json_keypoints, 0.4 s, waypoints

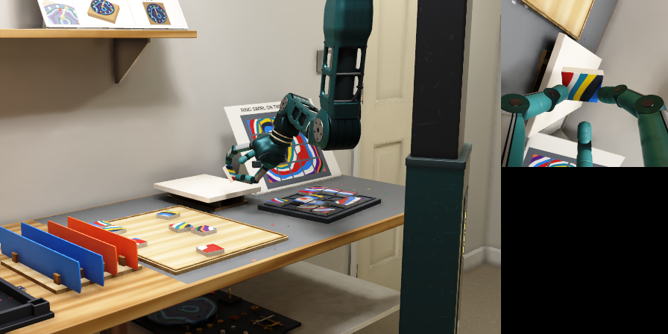R 439 -265 134, 86 -19 -47, 40 -30 87, 46, tips 0 -31 154, 23 13 153, -32 18 152. Base. Camera -233 1374 479, 35 -92 -19, -93 -36 0
{"arm": {"points": [335.8, -241.8, 190.2, 426.3, -254.8, 105.9, 452.6, -274.6, 162.8], "thumb": [0.0, -30.8, 153.7], "index": [22.8, 13.2, 152.5], "middle": [-31.6, 18.2, 152.2]}, "base": [0.0, 0.0, 0.000]}

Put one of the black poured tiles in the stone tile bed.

{"arm": {"points": [318.2, -253.3, 209.1, 387.7, -280.3, 111.6, 395.8, -320.5, 141.8], "thumb": [0.0, -21.7, 150.9], "index": [9.9, 6.0, 146.7], "middle": [-31.6, 18.0, 152.3]}}
